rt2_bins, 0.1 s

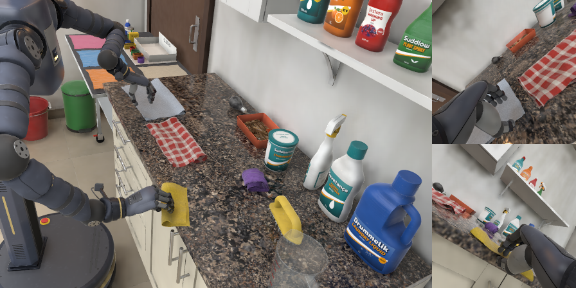R 464 -386 732, 75 17 -64, 63 14 77, 7, tips 16 33 124, 21 54 126, 4 54 126, -12 54 122, -28 57 110. L 404 136 807, 14 3 -99, -97 -21 -14, 44, tips 16 -17 124, 21 -76 126, 4 -76 125, -12 -77 121, -27 -79 109. Base. Camera 373 -1168 1509, 22 80 -56, 98 -19 12

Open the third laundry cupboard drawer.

0 128 128 129 128 128 128 255 127 129 128 128 127 127 128 127 127 128 126 128 128 127 128 128 128 128 128 128 128 138 128 128 128 128 128 128 128 128 128 128 128 128 128 128 128 128 128 128
